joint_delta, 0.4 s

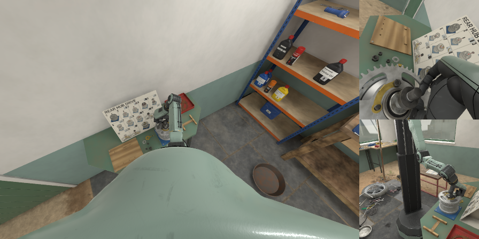R joints 0 25 70 32 -93 -86, 613 103 140, 0 -9 -100, 3 100 -9, 0, tips 23 42 129, 25 69 131, 8 52 77, -14 50 70. Torso joints 827. Base. Head -3 58. Camera 98 -3 992, 53 -3 -85, -5 -100 0

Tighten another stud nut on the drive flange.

R499505495500487478500t500499500i500500500m500500500r500500501
